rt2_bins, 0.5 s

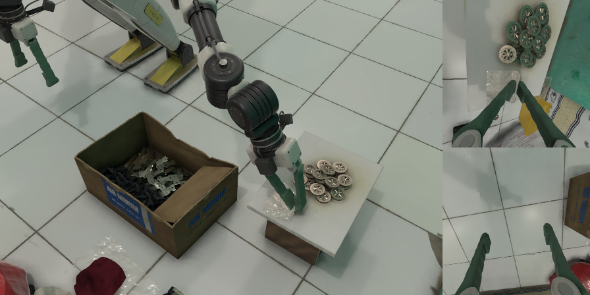R 435 10 232, 0 0 -100, 0 100 0, 124. L 346 772 180, -2 50 -87, -4 87 50, 2. Camera 833 939 900, -53 -40 -74, -60 80 0

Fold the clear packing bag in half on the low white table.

0 128 128 128 128 128 128 0 128 131 139 128 128 128 210
